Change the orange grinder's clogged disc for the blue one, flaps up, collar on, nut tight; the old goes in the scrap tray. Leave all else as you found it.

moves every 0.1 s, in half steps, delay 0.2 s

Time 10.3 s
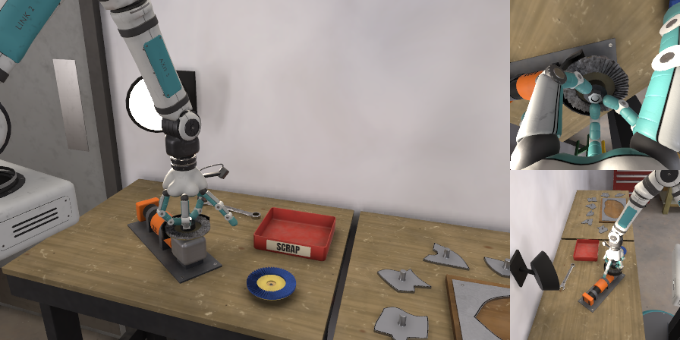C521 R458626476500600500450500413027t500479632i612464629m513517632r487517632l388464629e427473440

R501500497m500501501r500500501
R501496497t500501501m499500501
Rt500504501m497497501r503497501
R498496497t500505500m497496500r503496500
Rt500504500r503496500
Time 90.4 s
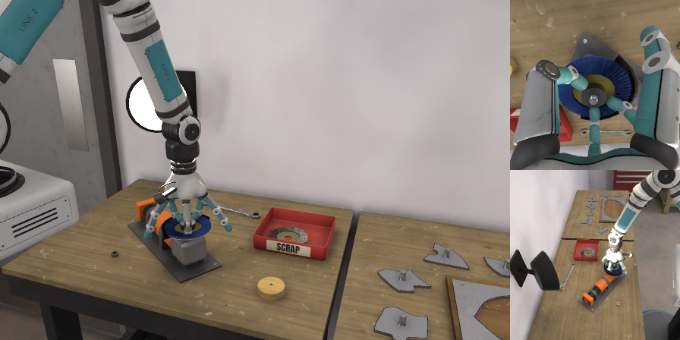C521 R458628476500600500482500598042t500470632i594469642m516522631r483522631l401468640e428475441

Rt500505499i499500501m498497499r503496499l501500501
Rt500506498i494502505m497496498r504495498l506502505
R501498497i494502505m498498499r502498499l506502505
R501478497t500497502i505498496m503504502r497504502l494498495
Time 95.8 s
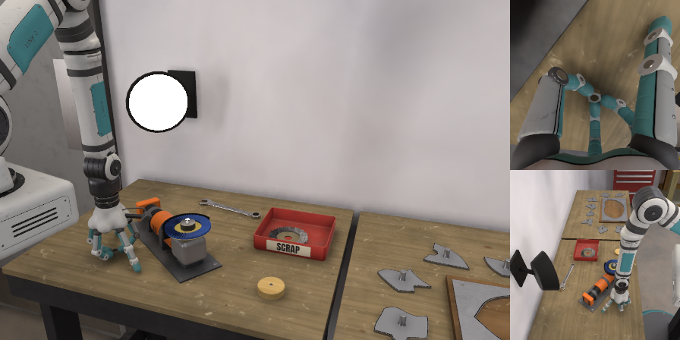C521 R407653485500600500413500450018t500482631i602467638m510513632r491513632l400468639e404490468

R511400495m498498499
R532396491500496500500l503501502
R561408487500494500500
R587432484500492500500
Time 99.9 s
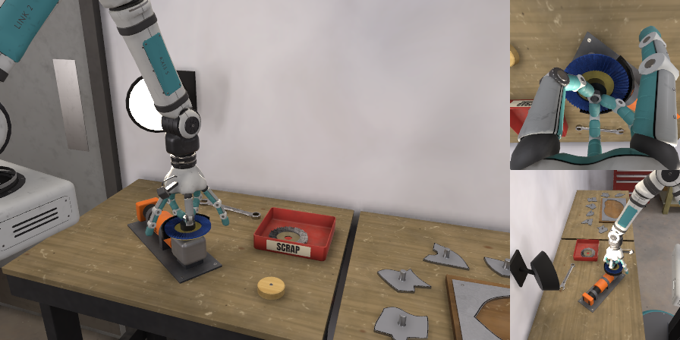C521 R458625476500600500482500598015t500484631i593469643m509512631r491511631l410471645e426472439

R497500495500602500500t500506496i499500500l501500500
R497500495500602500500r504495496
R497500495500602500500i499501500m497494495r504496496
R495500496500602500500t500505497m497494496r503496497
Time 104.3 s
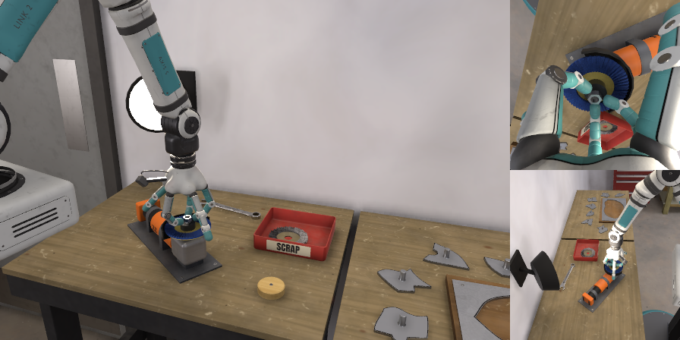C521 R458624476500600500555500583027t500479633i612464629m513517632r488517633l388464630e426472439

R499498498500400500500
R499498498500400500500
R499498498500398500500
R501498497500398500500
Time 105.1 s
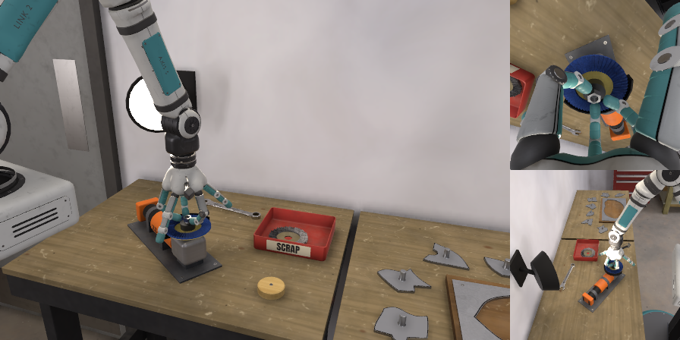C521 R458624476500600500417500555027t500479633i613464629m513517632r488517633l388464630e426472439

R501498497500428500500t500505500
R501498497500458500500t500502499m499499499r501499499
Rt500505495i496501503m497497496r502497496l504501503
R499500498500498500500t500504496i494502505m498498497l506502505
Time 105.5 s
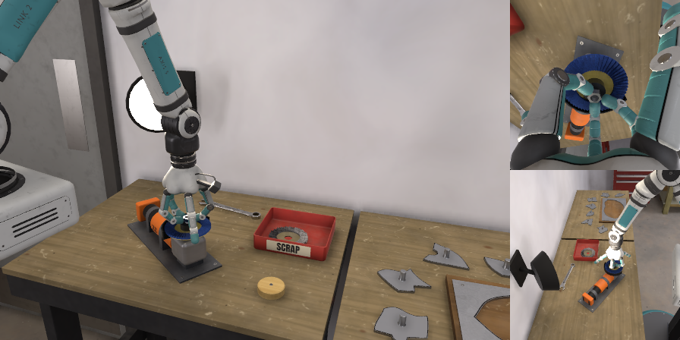C521 R458624476500600500400500498019t500483633i613464629m511515633r490513633l388464630e426472439

R499500498500504500500i494502505m498497498r503497498l506502505
R498498497500530500500t500506497i494502505m497496498r503496498l506502505
R498498497500560500500t500507496i494502505m496494497r504495497l506502505
R498498497500584500500t500508495i494502504m496494496l506502504
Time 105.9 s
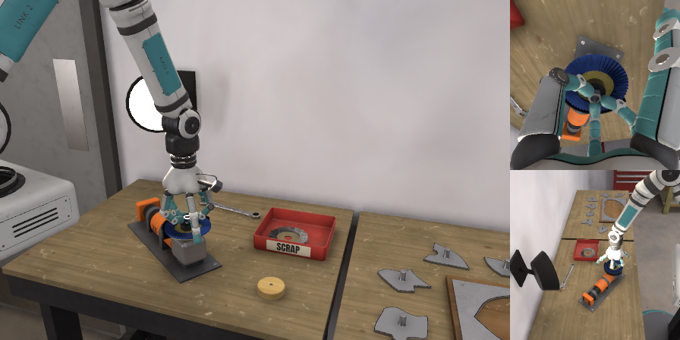C521 R458624476500600500400500499017t500484632i607465634m510514631r491513631l393466634e426472439

R498498497500598500500t500509494i494502504r504494496l506502504
R498498497500602500500i493502504m496494495l507502504
R498498497500602500500i493502504l507502504
R498500497500602500500t500508495i493502504m497494496l507502504
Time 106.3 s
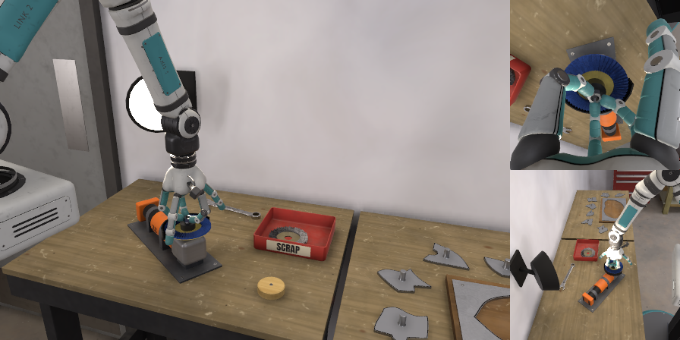C521 R458624476500600500420500561016t500484632i600468639m509513631r491512632l401468640e426472439

R498500497500604500500t500507495i494502503m497495496r503495496l507502504
R498500497500604500500i495502503m498495497r503496497
R498500497500602500500t500506496
R498500497500602500500
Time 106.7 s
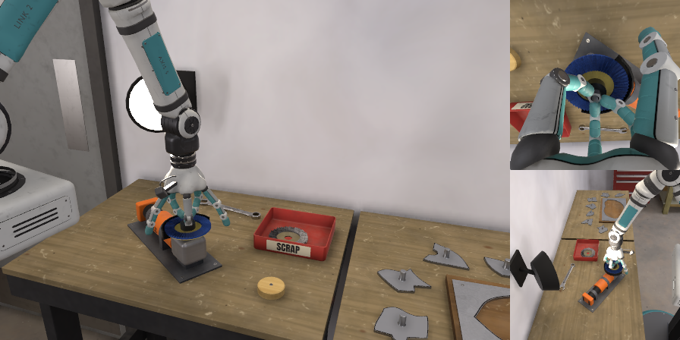C521 R458624476500600500487500599016t500484632i592470644m509513631r491513632l409470644e426472439

R498498497501604502500
R498498497501604502500m498496497r502496498
R498500497500602500500t500505497
R498500497500602500500
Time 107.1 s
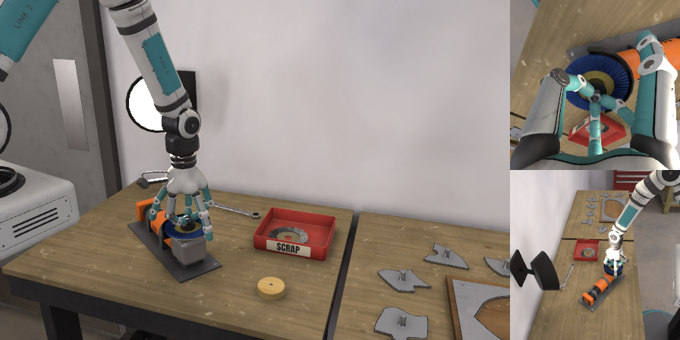C521 R458624476500600500561500579016t500484632i589471645m509513632r491513632l411471645e426472439

R498500497500602500500t500504497
R498500497500602500500
R497498499500604500500r501496498
R499498498500604500500
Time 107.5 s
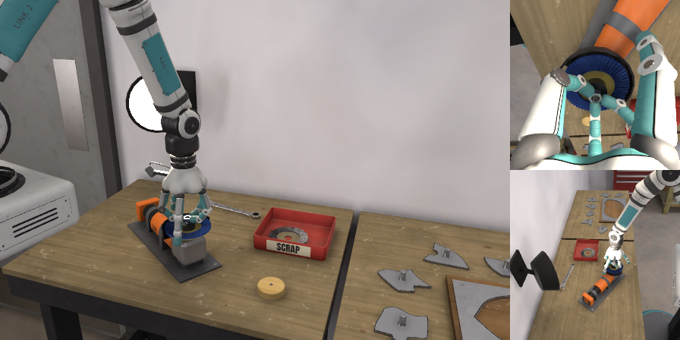C521 R458624476500600500599500513016t500484632i589471645m510514632r491513632l411471645e426472439

R499500498500602500500
R499500498500602500500
R499498498500602500500
R499498498500602500500
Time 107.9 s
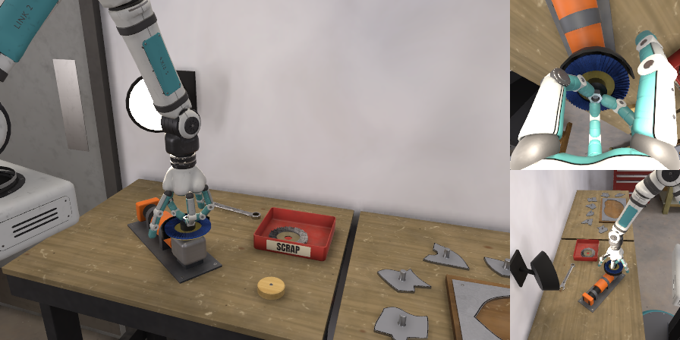C521 R458625476500600500579500438016t500484632i589471645m510514632r491512632l411471645e426472439

R499498498500602500500
R499500498500604500500
R499500498500602500500
R498498497500588500500
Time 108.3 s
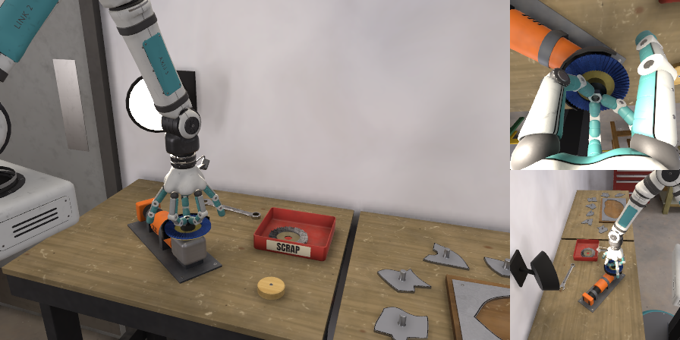C521 R458625476500600500512500401016t500484632i589471645m510513632r491512632l411471645e426472439

R498498497500572500500m496496496r502497498
R498498497500542500500
hold
Rt500505497r502498498
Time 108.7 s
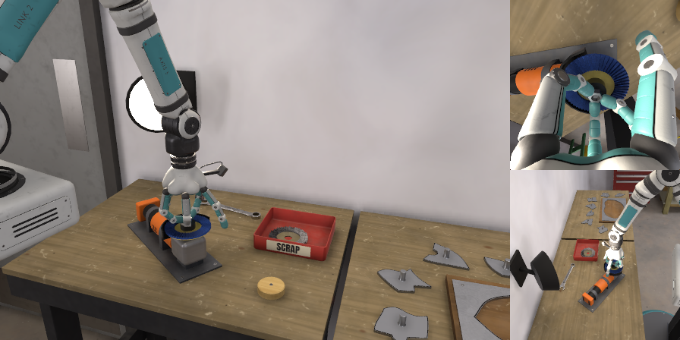C521 R458625476499600500452500412016t500484632i589471645m510513631r491512632l411471645e426472439

hold
Rt500504498m497497498
Rt500501499m499499499r500499499
Rt500499500m500501500r499500500
R501500497500496500500m501501500r499501500
R501500497500490500500t500499500
R501498497500466500500m501501500r499502500
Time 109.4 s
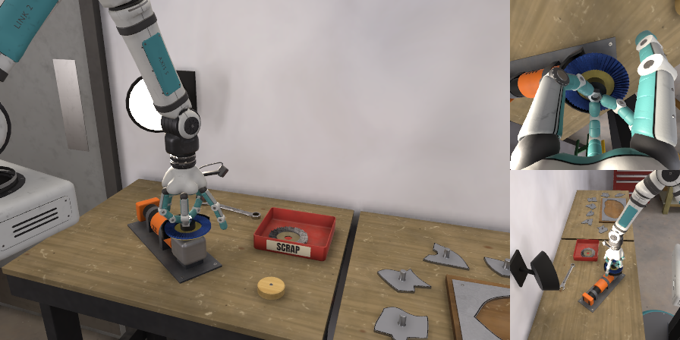C521 R458625476499600500451500413018t500482633i589471645m510514632r491512632l411471645e426472439

R501498497502438499500t500497499m502503500r498503500
R499498498502418499500t500497499
R499498498500406500500i504499498r498503500l496499498
R502498499500400500500i513496492l487496492
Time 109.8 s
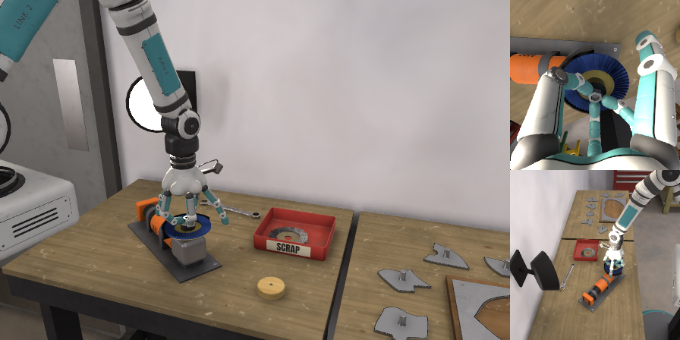C521 R458625475500600500483500401023t500480632i589471645m512516631r489514632l411471645e426472439

R502500499500398500500t500500501i518494489m500500501l484495490
R501500497500398500500i515495490m500500501l485495490
R499498498500398500500i511496492r500501501l489496492
R499498498500398500500l493498494
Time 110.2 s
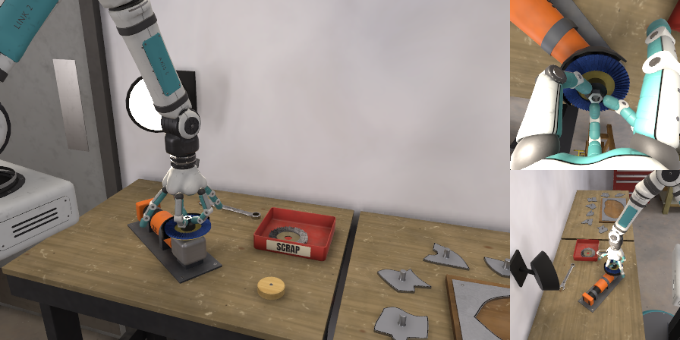C521 R458625476500600500556500417026t500479633i604467637m513517632r488516632l398467638e426472439

R501498497500398500500l496499496
R501498497501398502500i503499497l497499497
R501498497501400502500
R501498497500400500500
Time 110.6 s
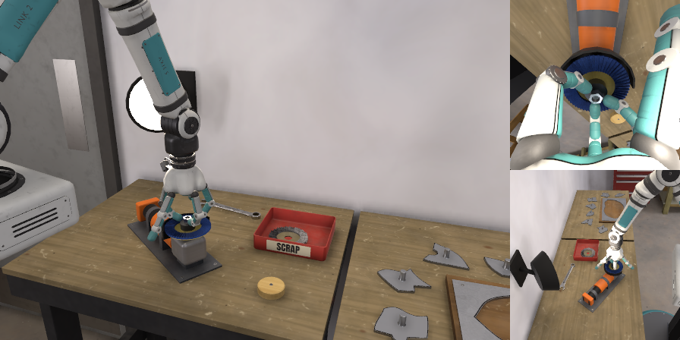C521 R458625476500600500598500482027t500479633i611464631m513517632r488517633l391465633e426472439

R499500498502398499500
R499500498502398499500l497499497
R501498497500398500500
R501498497500398500500
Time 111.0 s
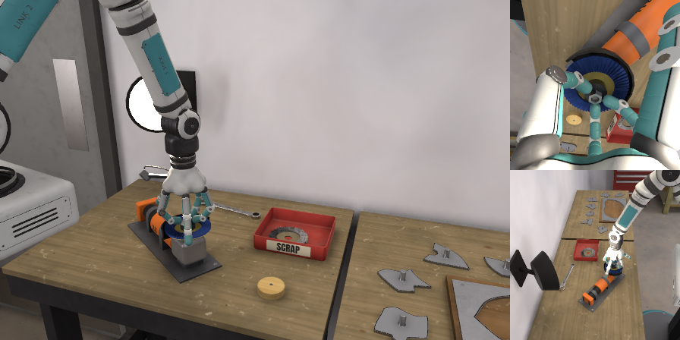C521 R458625476500600500583500556027t500479633i613463629m513517632r488517633l389464631e426472439

R499498498500398500500
R499498498500398500500
R499498498500400500500
R501498497500400500500
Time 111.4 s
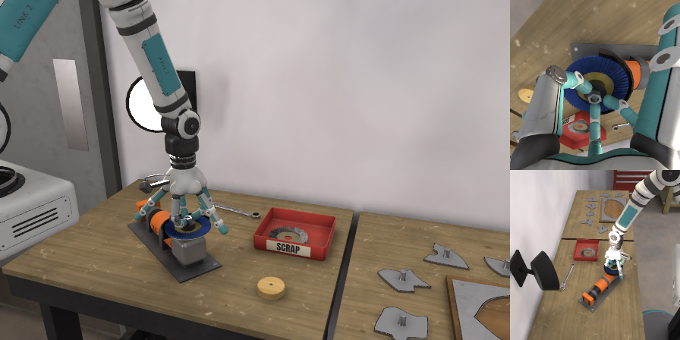C521 R458625476500600500519500598027t500479633i613463629m513517632r488517633l388464630e426472439

R501498497500398500500
R501500497500398500500
R499500498502398499500
R499498498502398499500
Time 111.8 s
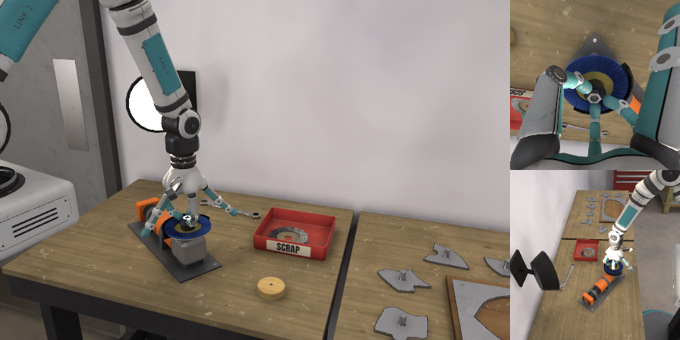C521 R458625476500600500444500583027t500479633i613463629m513517632r488517633l388464630e426472439

R499498498500402500500t500502500m499499500r501498500l499500499
R501498497500412500500t500505500m497496500r503496500
R501498497500428500500t500505500r503496500
R501498497500458500500t500502498m499499499r501499498
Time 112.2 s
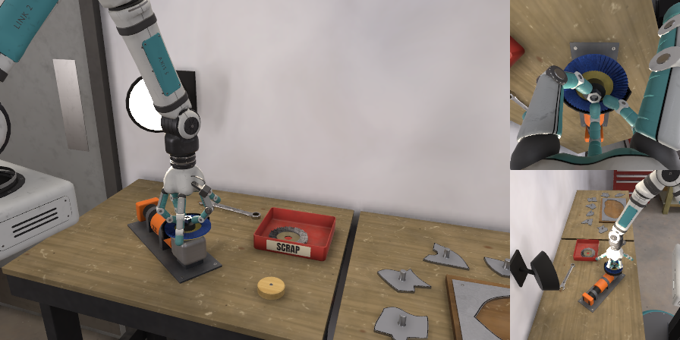C521 R458625476500600500402500522025t500480633i613463629m512517633r488517633l389464631e426472439

R499498498500486500500t500505495i496501503m498497496r502496496l500499500
Ri494502505l504501504
R498498497500504500500i494502505r502497497l506502505
R498498497500530500500t500507495i494502505m497496497r503496497l507503506
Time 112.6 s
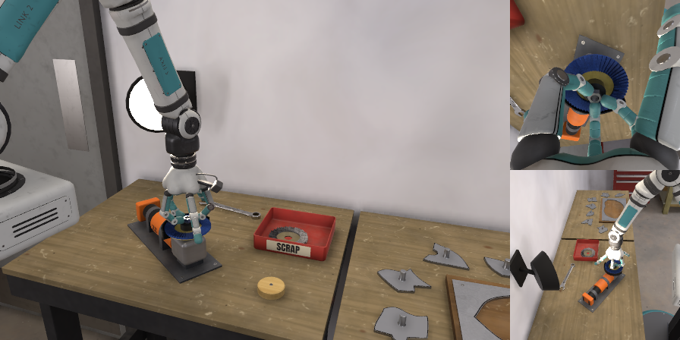C521 R458625476500600500400500495018t500483632i610464631m510514631r490513631l390464632e426472439

R498498497500560500500t500508494i494502505m496495496r504495496l506502505
R498498497500584500500t500509493i494502504m496494496r505494495l506502504
R498498497500598500500t500511492i494502504m495493495r505493494l503501502
R498498497500604500500i494502504l502501501
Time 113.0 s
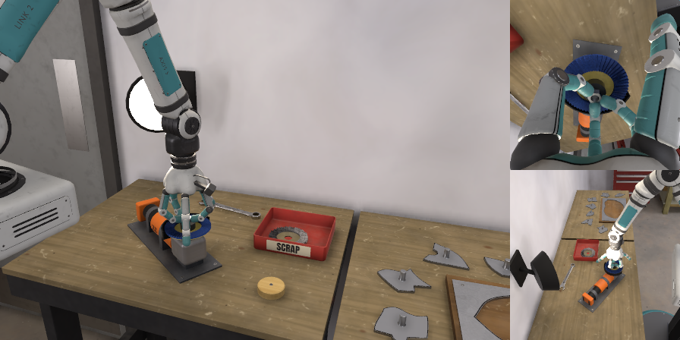C521 R458625476500600500403500526016t500483631i603466637m509513630r491512630l397467638e426472439

R498498497500604500500t500512492i493502504m495492495r506492494l504501502
R498498497500604500500i493502504
R498500497500604500500t500511492i493502504l505501503
R498500497500604500500t500510493i495502503m495493495r505493494l505502503
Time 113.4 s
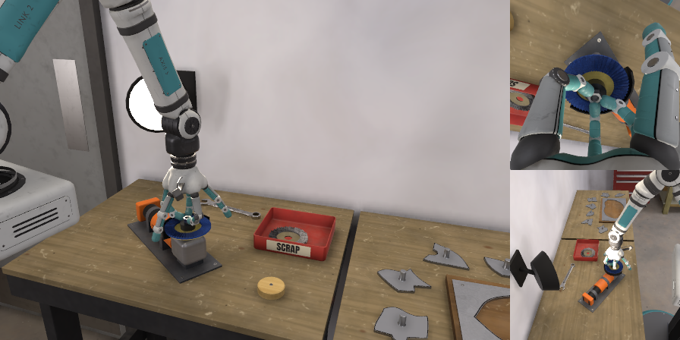C521 R458625476500600500449500586016t500484632i596469642m509513631r491512631l402468641e426472439

R498500497500604500500t500509494m496494496r505494495
R498500497500604500500t500508494i498501501r504494495
R498500497500604500500m497495496l502500501
R496500498500604500500t500507495r504495495
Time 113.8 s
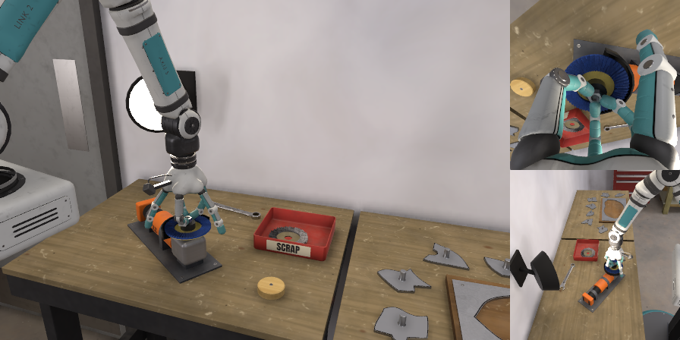C521 R458625476500600500525500597016t500484632i590471645m509513631r491513631l407470644e426472439

R496500498500604500500t500506496m497495497r503495496l501500500
R498500497500604500500
R498500497501604502500l501501500
R496500498501604502500l502501501
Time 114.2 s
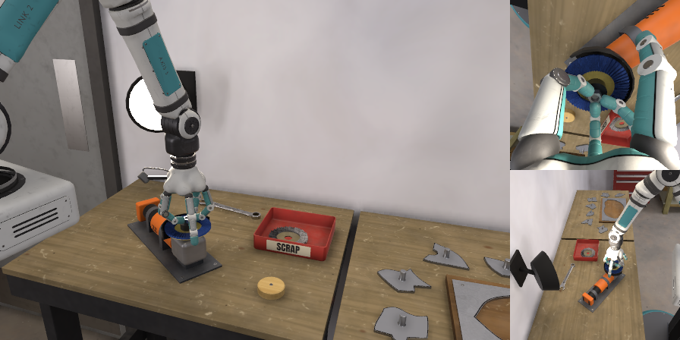C521 R458625476500600500586500550016t500484632i589471645m510513631r491513631l409470645e426472439

R496500498500604500500
R498500497500604500500t500505496
R498500497500604500500
R499500498500604500500
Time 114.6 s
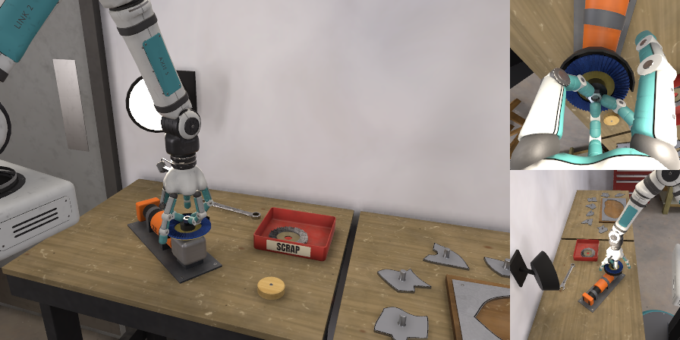C521 R458625476500600500597500474016t500484632i589471645m510513631r491513631l411471645e426472439

R497500499500604500500
R499500498500604500500
R499500498500602500500
R499500498500602500500
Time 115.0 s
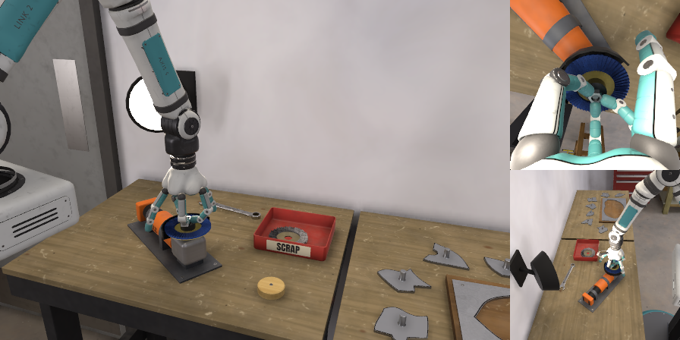C521 R458625476500600500549500413016t500484632i589471645m510513631r492513631l411471645e426472439

R499500498500600500500
R499500498500590500500
R499500498500572500500
R498500497500542500500
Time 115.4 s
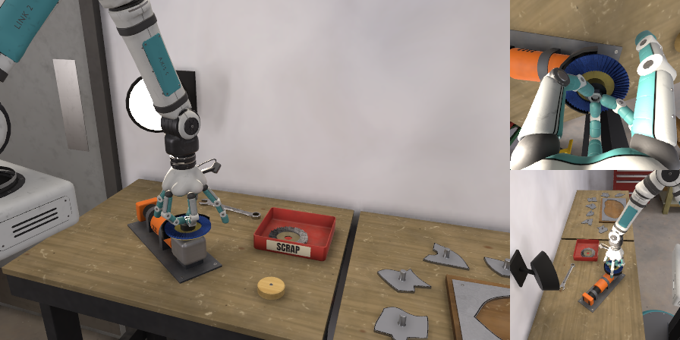C521 R458625476500600500475500403016t500484632i589471645m510513631r492512631l411471645e426472439

hold
hold
hold
Rt500503498m498498498r501497498
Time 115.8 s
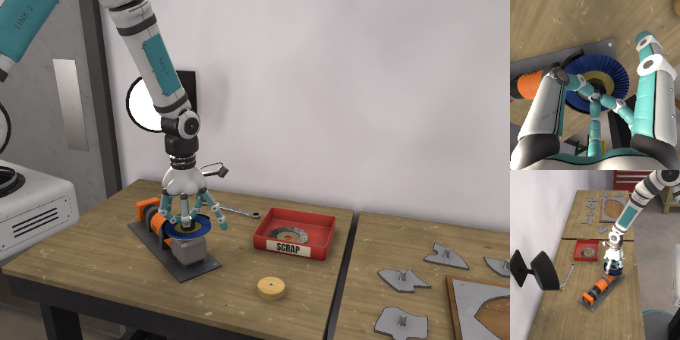C521 R458625476500600500450500413016t500483632i589471645m510513631r492512630l411471645e426472439

Rt500501500m500499500r501500500
R499498498501496502500t500499500m500501500r500501500
R501498497501488502500m501501500r499501500
R501500497500466500500t500499500m501501500r499501500
R501500497500440500500t500499500m501501500r499501500
R500498500500418500500t500497499m502502500r498502500
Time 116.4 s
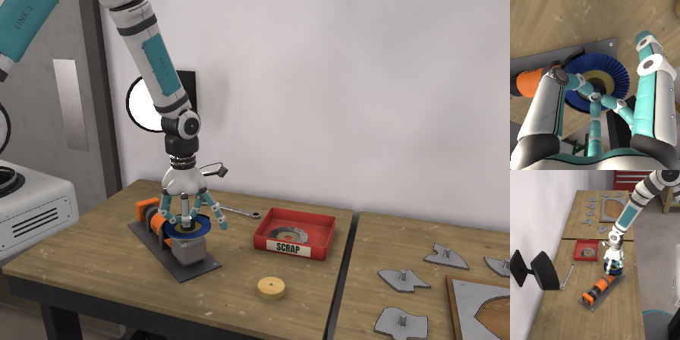C521 R458625476499600500454500411018t500482633i589471645m511513632r492513631l411471645e426472439

R500498500502404499500m502502500
R501498497502400499500r499502500
R501498497500398500500i502499499m500501500l498499499
R501498497500398500500t500500501i512496493r499501501l488496493
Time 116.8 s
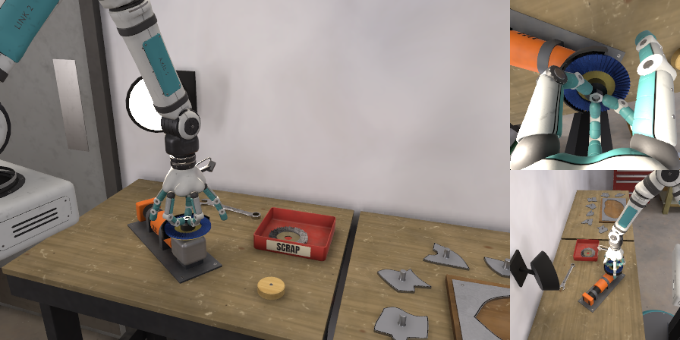C521 R458625476500600500511500401023t500479632i589471645m512515632r490515631l411471645e426473439

R499498498500398500500i516495490m500501501r499501502l484495490
R501498497500398500500i515495490l485495490
R501500497500398500500i512496491r499501501l488496491
R501500497500400500500i509497493r499501500l492497493
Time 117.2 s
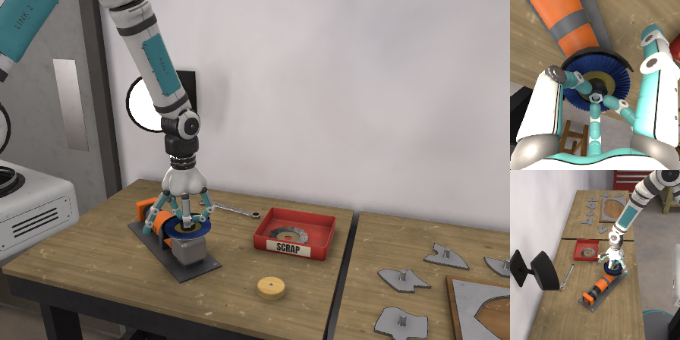C521 R458625476500600500578500437025t500479633i599468640m513516632r489516632l402468640e426472439

R499498498500400500500l494498495
R499498498500398500500i503499497
R499498498500398500500
R501498497501398502500
